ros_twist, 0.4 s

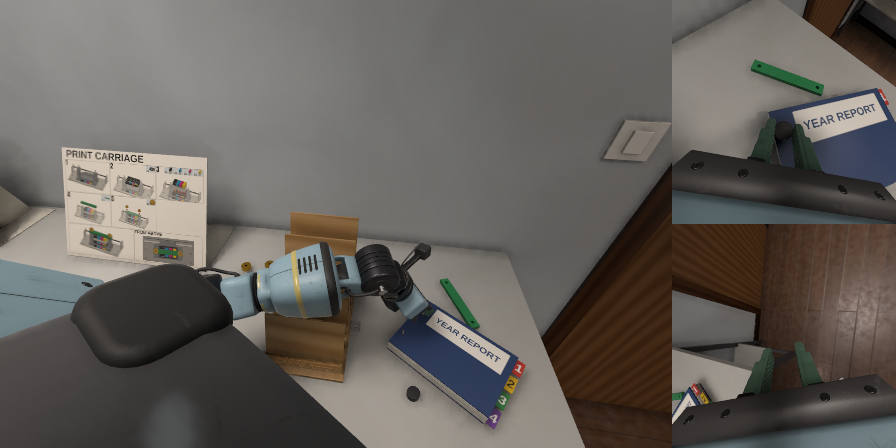R 416 -313 96, 49 -7 -87, -62 -73 -29, 30. L 572 177 54, 55 -31 -78, -49 -87 0, 24. Base. Head 40 38. Camera 122 55 620, 60 50 -62, 64 -77 0

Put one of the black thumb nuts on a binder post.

right_twist: {linear: {x: 0.000, y: 0.000, z: 0.000}, angular: {x: 0.00, y: 0.00, z: 0.00}}
right_gripper: {position: 0.030}
left_twist: {linear: {x: -0.001, y: 0.000, z: 0.000}, angular: {x: 0.00, y: 0.00, z: 0.00}}
left_gripper: {position: 0.037}
cmd_vel: {linear: {x: 0.000, y: 0.000}, angular: {z: 0.000}}
head: {pan: 0.00, tilt: 0.00}
